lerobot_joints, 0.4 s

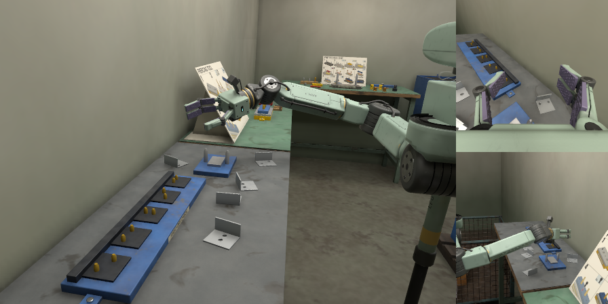R joints 99 93 -77 103 -39 40 -58, 753 -239 153, 81 52 -28, 58 -80 18, 95. Torso joints 580. Camera 660 678 364, 1 -95 -32, -100 -2 3
{"j1.pos": 99.3, "j2.pos": 92.6, "j3.pos": -77.0, "j4.pos": 102.8, "j5.pos": -38.5, "j6.pos": 39.9, "j7.pos": -57.6, "grip.pos": 80, "t1.pos": 580.0}

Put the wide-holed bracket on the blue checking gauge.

{"j1.pos": 85.8, "j2.pos": 99.9, "j3.pos": -80.9, "j4.pos": 82.9, "j5.pos": -37.1, "j6.pos": 58.0, "j7.pos": -58.9, "grip.pos": 60, "t1.pos": 578.7}
